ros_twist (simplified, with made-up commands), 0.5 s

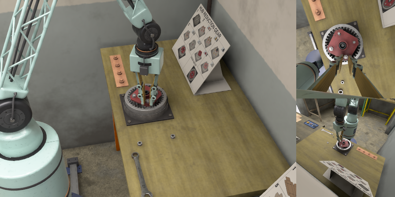R 146 -522 898, 0 0 -100, -41 -91 0, 23. Camera -1043 -289 1938, 74 -15 -65, -21 -98 -1

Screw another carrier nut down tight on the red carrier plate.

twist: {linear: {x: 0.000, y: -0.011, z: 0.000}, angular: {x: 0.00, y: 0.00, z: 1.51}}
gripper: {position: 0.023}
